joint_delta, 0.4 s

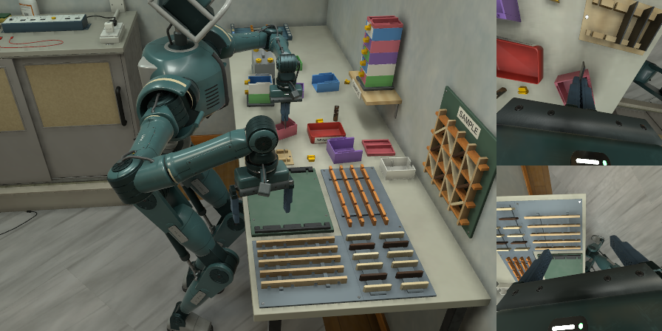R joints 108 90 -86 104 -84 111 -101, 343 -488 246, 0 0 -100, -90 -43 -1, 110. L joints 75 55 -78 132 83 -96 -1, 329 189 105, 0 1 -100, -97 -23 0, 2. Torso joints 361. Base. Camera 456 -1285 960, -14 80 -59, 99 17 -1

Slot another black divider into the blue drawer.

L508728552522562496294498 B500500500
